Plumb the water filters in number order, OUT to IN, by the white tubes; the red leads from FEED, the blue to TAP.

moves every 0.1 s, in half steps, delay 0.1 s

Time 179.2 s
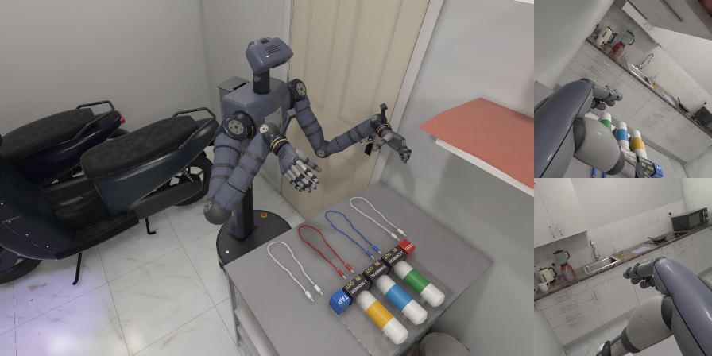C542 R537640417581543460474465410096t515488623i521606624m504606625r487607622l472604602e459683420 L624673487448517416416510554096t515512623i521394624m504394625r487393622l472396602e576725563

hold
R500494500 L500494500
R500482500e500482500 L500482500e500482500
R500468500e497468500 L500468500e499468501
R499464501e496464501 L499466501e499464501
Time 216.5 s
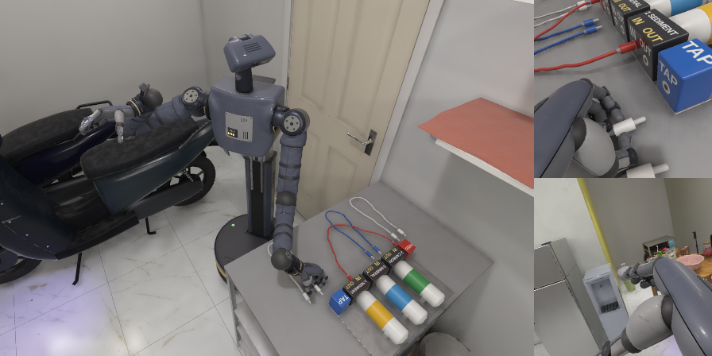C542 R364634461483543412406465501096t515488623i521606624m504606625r487607622l472604602e347677536 L548759388523590464416500446005t518467606i518439608m507456574r490460566l479461560e522725471

Lt500498498i501504498m500500499r500500499l500500499
Lt501492496i502508495m500500497r500500497l501500497
Lt501488494i502511494
Lt500491496i501508496m500500497r500500497l501499497
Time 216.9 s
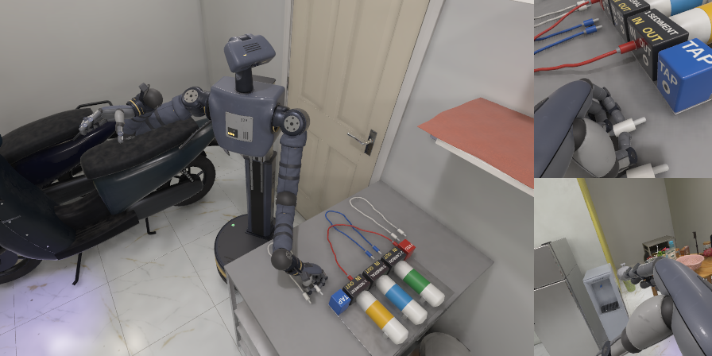C542 R365634460483543412406465501096t515488623i521606624m504606625r487607622l472604602e347677536 L548760388523590464416500446003t518467605i519442607m507456572r490460564l479461558e522725471

L500496503t500494498i501506498m500500497r500500497l501499497
L499488502t500496499i501505499m500500497
L500480500m500500497r500500497l500500498
L500476500m500500497l500500498
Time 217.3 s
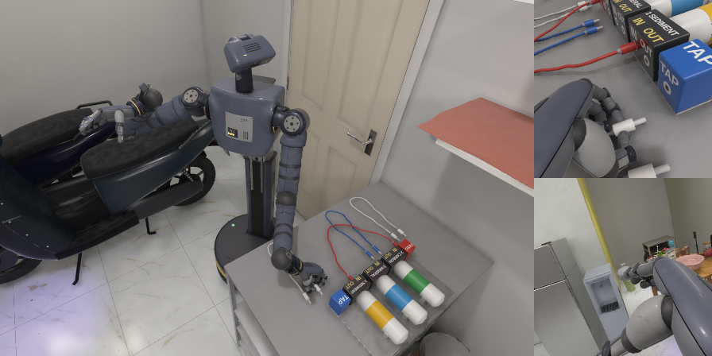C542 R365634460483543412406465501096t515488623i521606624m504606625r487607622l472604602e347677536 L548759388523590464416500446002t518466606i519441608m507456569r490460561l479460555e522725471

L500474503m500500497r500499497l500500498
L498474503
L499484502i501506497m500500497r500499498l500499499
hold
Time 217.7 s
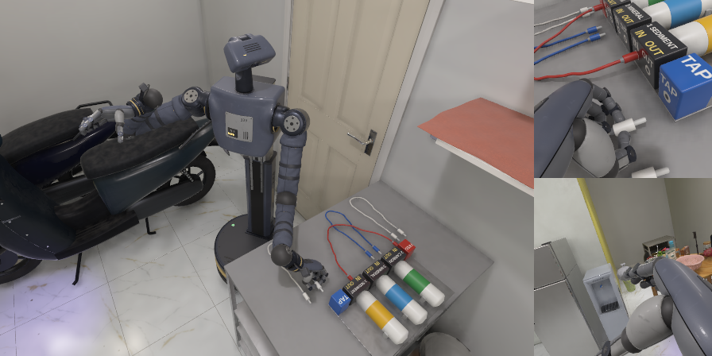C542 R365634460483543412406465501096t515488623i521606624m504606625r487607622l472604602e347677536 L547753389523590464416500446003t518466606i519441608m507456565r490459558l479460552e522725471

hold
Lm500499499r499499499l500499499
hold
L503490502
L512470507t501497498i501505497r500499499e514500498
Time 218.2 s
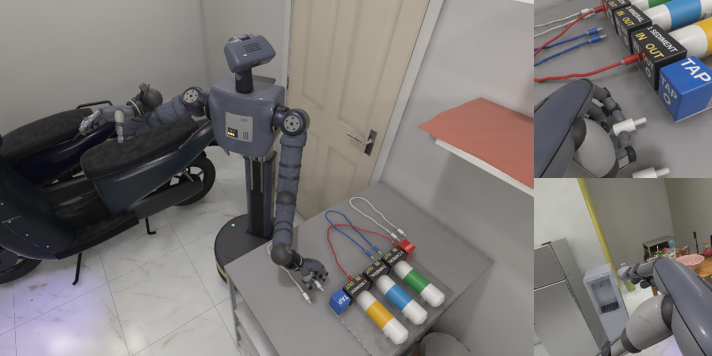C542 R365634460483543412406465501096t515488623i521606624m504606625r487607622l472604602e347677536 L547753389523590464416500446003t518466606i519441608m507455562r490458556l478458551e522725471

L531458516502498501500t500497499e524502501
L556466528503492502500e535506507
L571486532503490502500
L567510521i500504498
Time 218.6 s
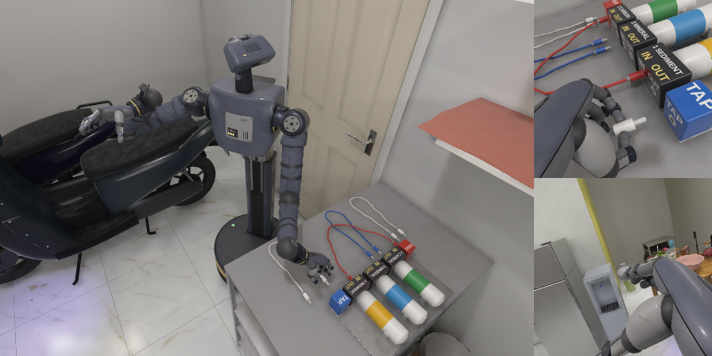C542 R364634460483543412406465501096t515488623i521606624m504606625r487607622l472604602e347677536 L554746392523591465417500444003t518466606i519441608m507455562r490457556l478458551e526726471

L551530506503496500500
L532536494
L517532491
L508518493t501497499m500500501
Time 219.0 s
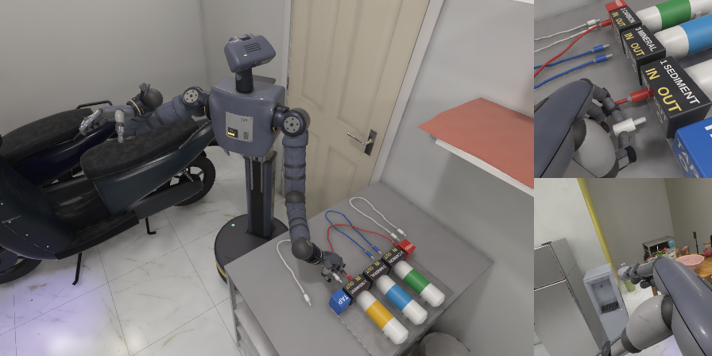C542 R365634460483544412406465501096t515488623i521606624m504606625r487607622l472604602e347677536 L566751394524592468419500441003t518466606i518441608m507455562r490457556l478458551e532727473

hold
Lr500500501
hold
hold
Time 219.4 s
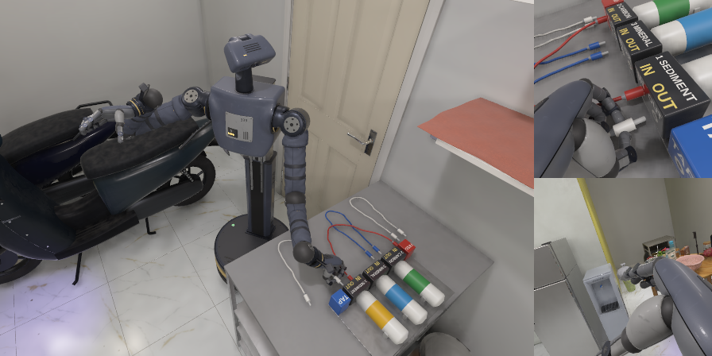C542 R365634460483543412406465501096t515488623i521606624m504606625r487607622l472604602e347677536 L566753394524591468419500441004t518467606i518441608m507455563r490457557l478458551e532726473

hold
L501500498500502503500
L502498497500504503500
L505498496502506501500
L505500496502506501500
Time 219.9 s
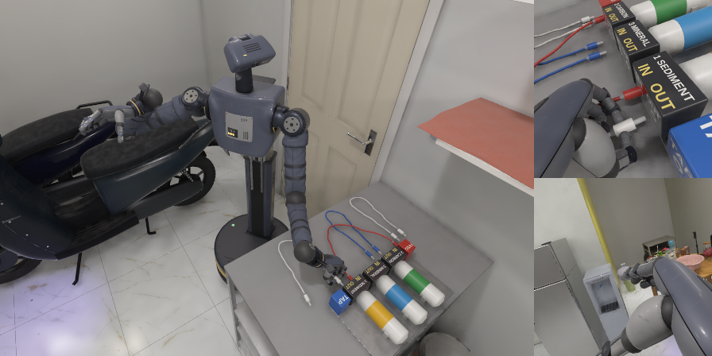C542 R365634460483543412406465501096t515488623i521606624m504606625r487607622l472604602e347677536 L566753393522592467418500443004t518467606i518441608m507455563r490457557l478458551e532726473

L504500495502506501500
L504498495502506501500
L505500494
L506500492
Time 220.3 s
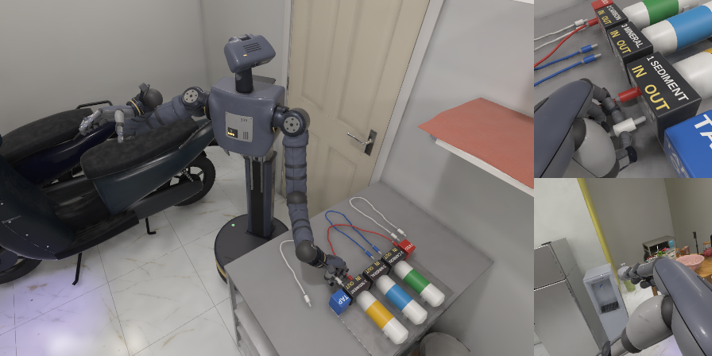C542 R365634460483543412406465501096t515488623i521606624m504606625r487607622l472604602e347677536 L567753392520592468416500446004t518467606i518441608m507455563r490457557l478458551e534726472

L506500489
L507500490
hold
L501498498
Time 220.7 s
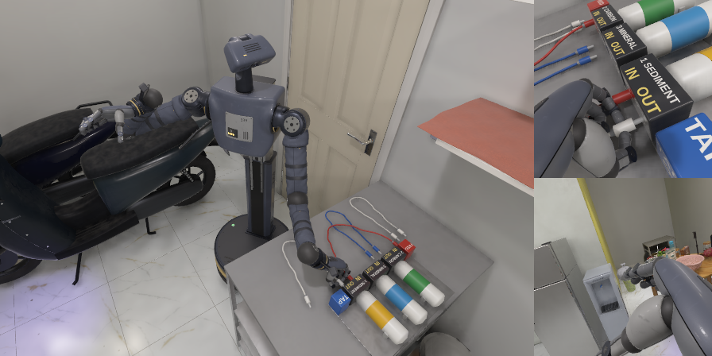C542 R365634460483543412406465501096t515488623i521606624m504606625r487607622l472604602e347677536 L568753390520593468416500446004t518467606i518441608m507455563r490457557l478458551e534725471

Lt500496498i501505498
Lt500497498i501504498
hold
L501500498500496500500t500495498i501506497m500500501l500500501
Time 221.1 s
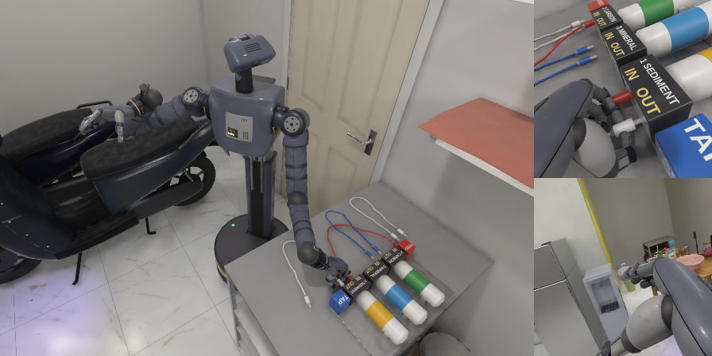C542 R365634460483543412406465501096t515488623i521606624m504606625r487607622l472604602e347677536 L568753390520592468416500446003t518467606i518441608m507455563r490457557l478458551e534725471

L504500495500490500500t501491496i502510495
L506500489500484500500t501488494i502512493
L507500488500480500500t502485492i503514491m500500499r500500499
L510500487500480500500t503483491i504516490l501500499
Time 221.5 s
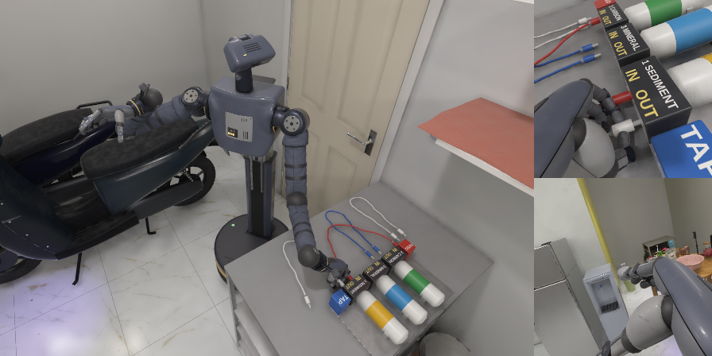C542 R364634461483543412406465501096t515488623i521606624m504606625r487607622l472604602e347677536 L569753389523592470420500439002t517466605i518442607m507455564r490457557l478458552e533724468

L510502487500482500500t504482490i504518489
L510500487500484500500t504480488i504519487r500499499
L513498487500486500500t505479487i504520486
L514498485500488500500i505520486
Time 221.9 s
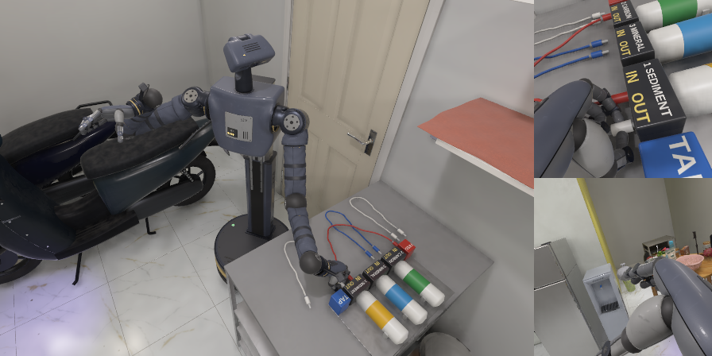C542 R364634461483543411406465501096t515488623i521606624m504606625r487607622l472604602e347677536 L570753388527593473430500429001t514465605i519442607m507455563r490457556l479458551e531720461

L512500484498490499500
L512500484498496499500
L511500489500510500500
L509498492500522500500
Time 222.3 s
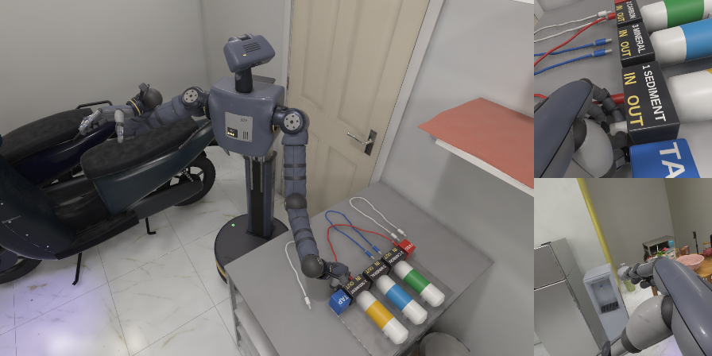C542 R364634461483543412406465501096t515488623i521606624m504606625r487607622l472604602e347677536 L571753387527592473430500428001t514464605i518442607m507455563r490457556l479458551e531719460

L505498496500526500500
L503498500500524500500
L500498503500520500500
L499498504499514502500
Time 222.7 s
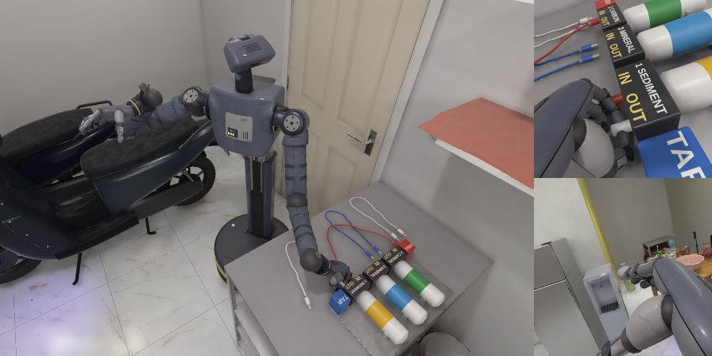C542 R365634460483544412406465501096t515488623i521606624m504606625r487607622l472604602e347677536 L570753387523592469420500441001t517465605i518442607m507455563r490457556l479458551e533723466

L498500506499510502500
L498500506
hold
hold
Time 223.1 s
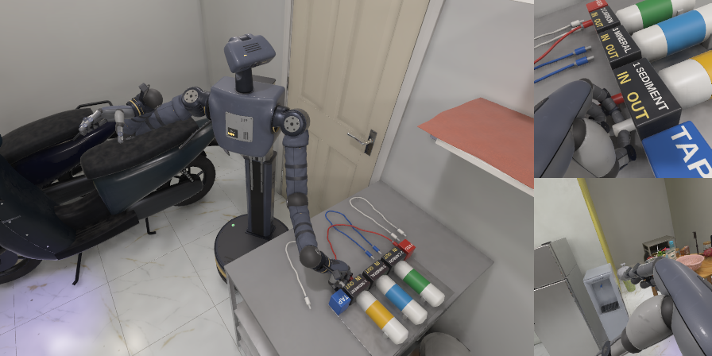C542 R365634460483544412406465501096t515488623i521606624m504606625r487607622l472604602e347677536 L570753388521592468417499444002t518465606i518442607m507455563r490457556l479458551e533724468

L500500503t502486493i503513493
L499496502t500498499i500503499
L495480509t500501500i500499500
L491464515t500502499i500498499
L490454523t500504500i500497499e505504509
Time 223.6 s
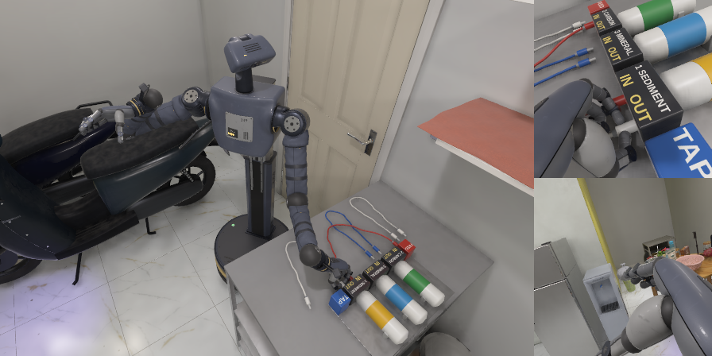C542 R365634460483544412406465501096t515488623i521606624m504606625r487607622l472604602e347677536 L569749389521592468417499444003t518467606i518441607m507455563r490457556l479458551e533724468

L495454526t500505500i499494500m500501504r500501502l500501501e511506511
L516466538497500500500m500500506r500502506l500502505
L538480549496500499500t499501500m500500506r500501504l500501504
L559492561495500496500m500500506r500503504l501502504
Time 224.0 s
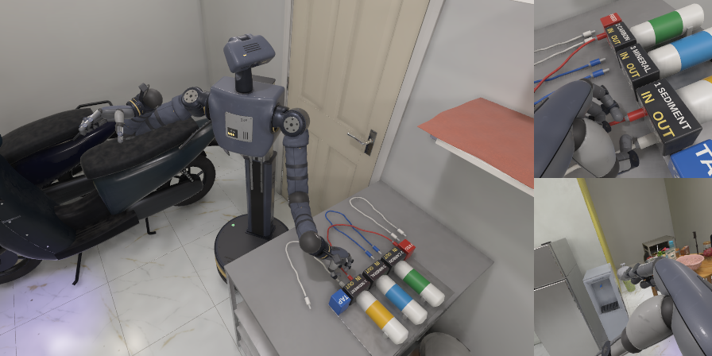C542 R364634460483544412406465501096t515488623i521606624m504606625r487607622l472604602e347677536 L572741397521592466417498444011t518471606i518435607m507456569r490458560l478460555e537727474

L570498569494502495500m500501505r500502504l501501504e529524568
L575500573494502495500l500501504e528522575
L573502572495500494500e533516576
L575506570493500492500m500500501r500500502e534512577
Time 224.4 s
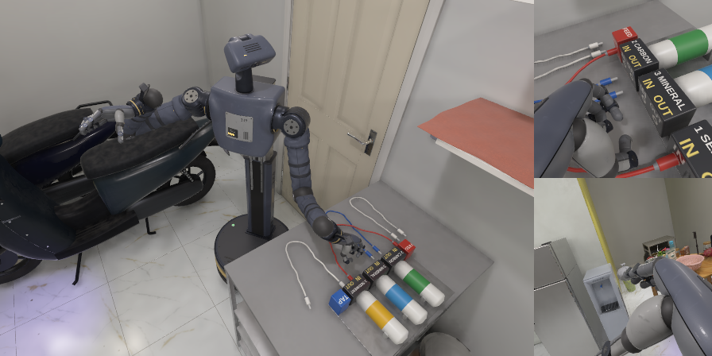C542 R365633460483543412406465501096t515488623i521606624m504606625r487607622l472604602e347677536 L586741410523590462416498445010t517471606i518435607m507457573r490461564l479461558e542731485

L575512570494500495500e530508579
L570516567497500498500r500499501e525504572
L564518562r500499501e522500563
L559522558503500500500e520498556
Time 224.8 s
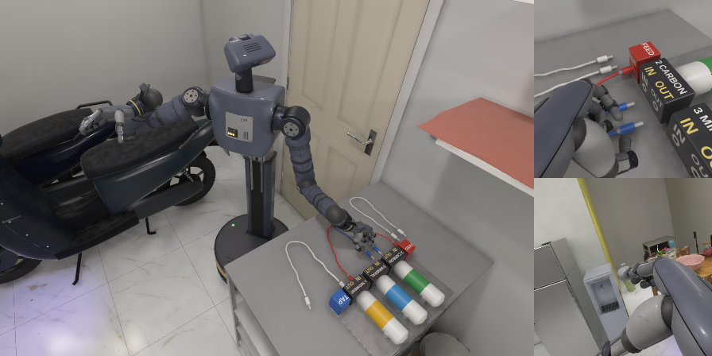C542 R365633460483543412406465501096t515488623i521606624m504606625r487607622l472604602e347677536 L603744426526587459416499446010t517471606i518435607m507457574r490460566l478461559e549732505

L555524553e518496549
L547524544502500501500
L536520535502500501500
L520510520
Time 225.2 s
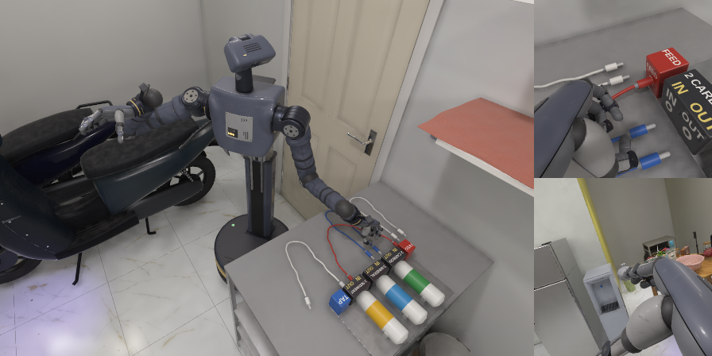C542 R365633460483543412406465501096t515488623i521606624m504606625r487607622l472604602e347677536 L613749436525588460416499446010t517471606i518435607m507457574r490460566l478461559e552731513

hold
hold
hold
L507516488504500501500
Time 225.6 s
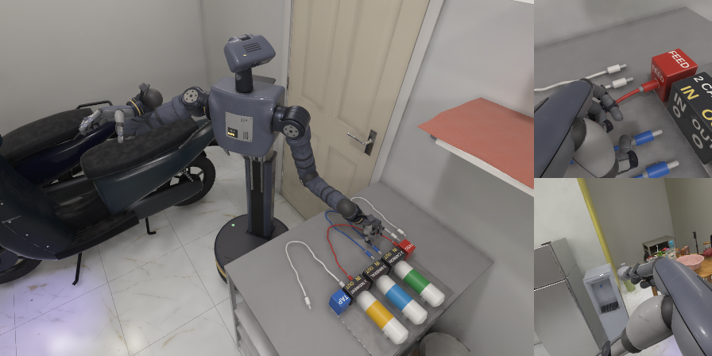C542 R365634460483544412406465501096t515488623i521606624m504606625r487607622l472604602e347677536 L614749437525588460416499446010t517471606i518435607m507457574r490460566l478461559e552731514

L513530477506500502500
L512534474
L509530482502500501500
L503524490
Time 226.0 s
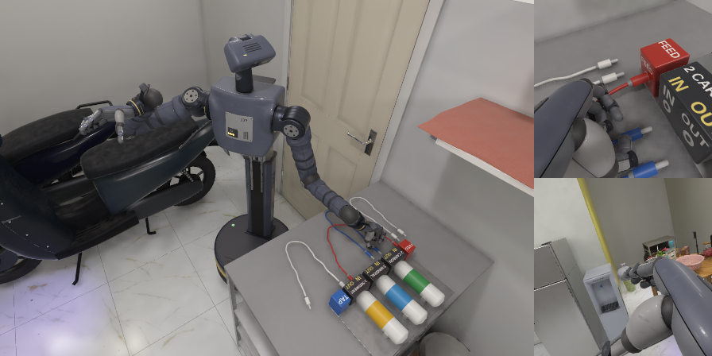C542 R365634460483544412406465501096t515488623i521606624m504606625r487607622l472604602e347677536 L616756432524590463416500446010t517471606i518435607m507457574r490460566l478461559e553731510

L496518495
L492516497
L492514497e502500501
L495508496i500500501
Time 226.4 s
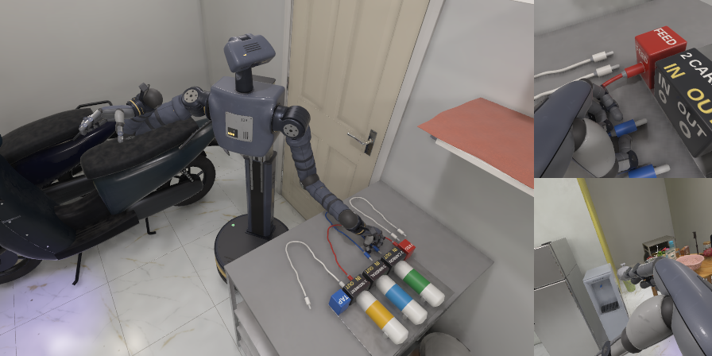C542 R365634461483543412406465501096t515488623i521606624m504606625r487607622l472604602e347677536 L615759431524590463416500446010t517470606i518435607m507457574r490460566l478461559e552732509

Lt500501501
Lm499500501
Lt500496501i500505501
Li500505500
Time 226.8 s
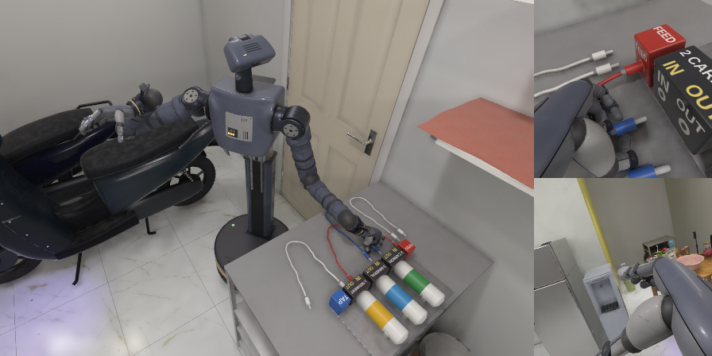C542 R364634461483543412406465501096t515488623i521606624m504606625r487607622l472604602e347677536 L615759431524590463416500446009t518470606i518436608m506457574r490460566l478461559e553731509

Li501505500
Lt500498500i501505500
Lt500501500i500501500
Lt500497498i501505497m500500499r500500499
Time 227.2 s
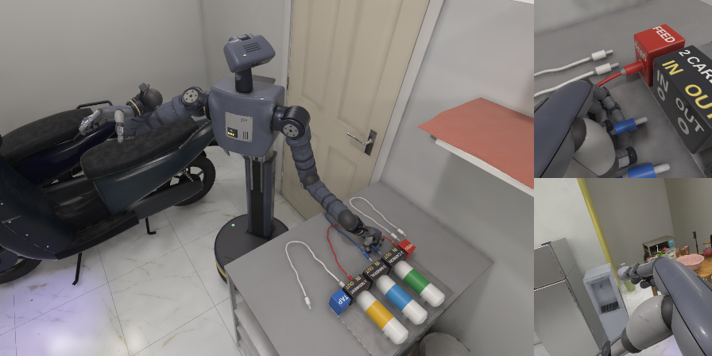C542 R364634461483543412406465501096t515488623i521606624m504606625r487607622l472604602e347677536 L615759431524590463416500446004t518467607i518440608m506457574r490460566l478461559e553731509

Lt501491495i502510494m501500497r500500497l501499498
Lt501487494i502513493l501499497
L500500500m500500497r500500497
L500494500m500500497r500500497l501500498
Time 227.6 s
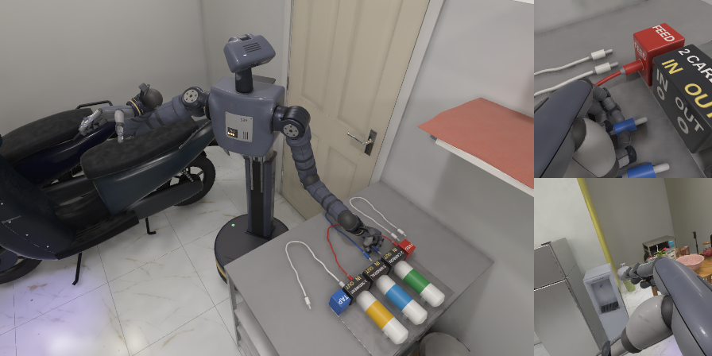C542 R364634460483543412406465501096t515488623i521606624m504606625r487607622l472604602e347677536 L614759431524590463416500446002t518466605i518442607m507457571r490460563l479460557e553732509

L502486501t501490495i502510495m500500497l500500498
L500478503t500494497i501507497m500500497r500500497l500500498
L498474503t500496498i501505498m500500497l500500498
L498474503m500500497r500500497l500499498
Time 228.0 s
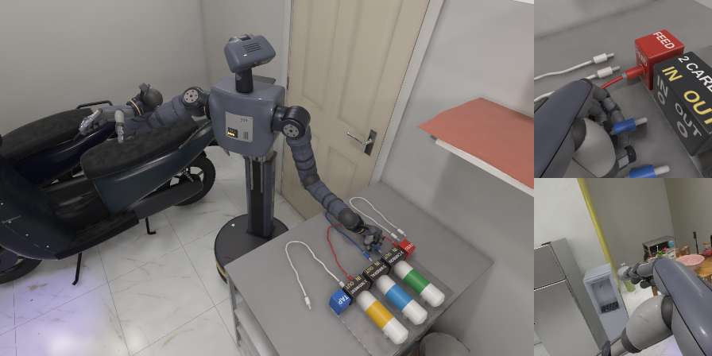C542 R365634460483543412406465501096t515488623i521606624m504606625r487607622l472604602e347677536 L614755431524590463416500446002t518466606i518441608m506457567r491460560l479460554e553731509

L499480502m500500497l500499498
L500490500i501506497m500500497r499499498l500499498
hold
Lm500499499r500499499l500499499
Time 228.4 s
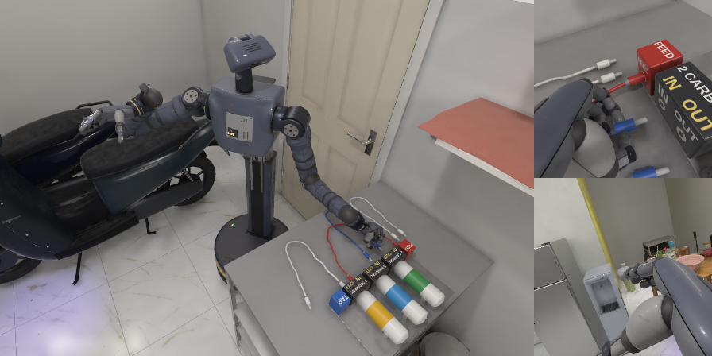C542 R365634460483543412406465501096t515488623i521606624m504606625r487607622l472604602e347677536 L614753431524590463416500446002t518466606i518441608m506456563r490459557l478459551e553731509

hold
L499498502m500498499r500499499
L488482499497500498500
L474464495494500495500t500497499i501505498r499499499
L449462478494498498500r500499499
L429472458498496506500e477504454
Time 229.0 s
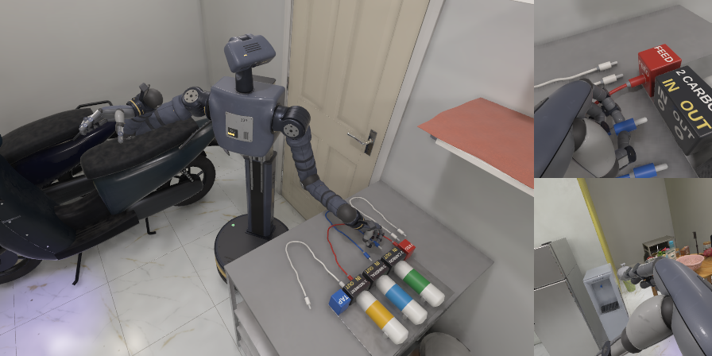C542 R365633460483543412407465501096t515488623i521606624m504606625r487607622l472604602e347677536 L612749431525589461416500446003t518466606i518441608m506455563r490458556l478458551e552732509

L420490440501494511500t501496498i501506497e474502435
L422508435505494514500t501495497e468498427
L434520439505496514500t501495498e467496432
L450522447504496511500t501497499i501504498e473494444
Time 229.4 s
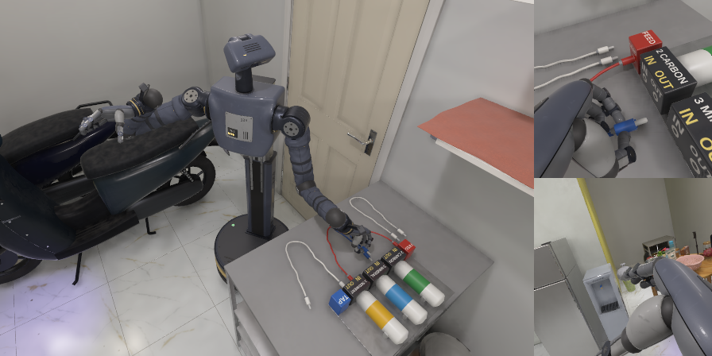C542 R365634460483544412406465501096t515488623i521606624m504606625r487607622l472604602e347677536 L594747418520591463418494442003t518466606i518441608m506455563r490457556l478458551e544732493

L469524456502498507500e482494458
L482524461m500500501r499500500
L494516475
hold
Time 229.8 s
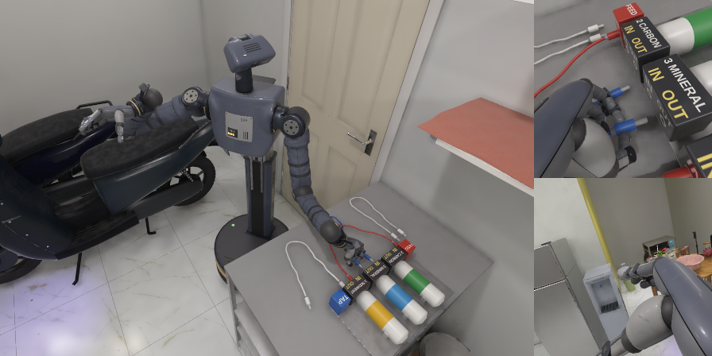C542 R365634460483543412406465501096t515488623i521606624m504606625r487607622l472604602e347677536 L588752410517592464420492441004t518466606i519441608m506455563r490457556l478458551e542731487

L500500500
hold
hold
hold
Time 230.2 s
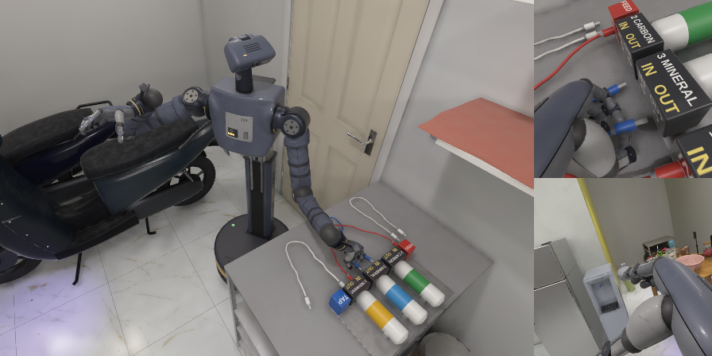C542 R365634460483543412406465501096t515488623i521606624m504606625r487607622l472604602e347677536 L587753409517592464419492441004t518466606i519441608m506455563r489457556l478458551e541731486

hold
L502500497502498501500
L505500494502496504500
L506498492502494504500
L505498494
